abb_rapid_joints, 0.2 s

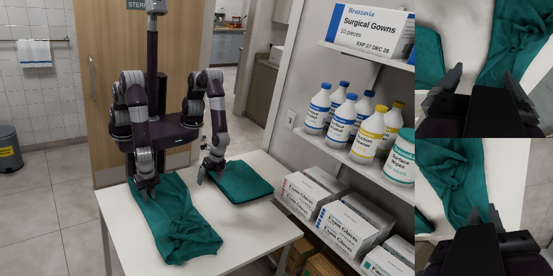R joints 2 29 14 110 12 30 -13, 416 -181 999, -6 11 -99, 0 -99 -11, 24. L joints -8 17 39 93 11 35 -1, 417 112 1000, -6 -11 -99, 0 -99 11, 94. Torso joints 799. Base. Camera 1302 -497 1815, -73 48 -48, 49 86 10
T_ROB_R: MoveAbsJ [2.4,29.4,14.5,110.1,11.9,30.0,-13.1], vmax, fine, tool0;
T_ROB_R: g_MoveTo 24.2;
T_ROB_L: MoveAbsJ [-8.2,16.5,38.9,92.8,11.4,34.6,-1.4], vmax, fine, tool0;
T_ROB_L: g_MoveTo 94.0;
Set_torso [798.8];
Set_base [0.0,0.0,0.0];

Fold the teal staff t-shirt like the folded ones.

T_ROB_R: MoveAbsJ [2.5,28.4,14.7,111.1,12.2,29.4,-13.5], vmax, fine, tool0;
T_ROB_L: MoveAbsJ [-8.4,15.5,39.2,93.9,11.5,34.0,-1.4], vmax, fine, tool0;
Set_base [-27.6,-1.6,0.0];
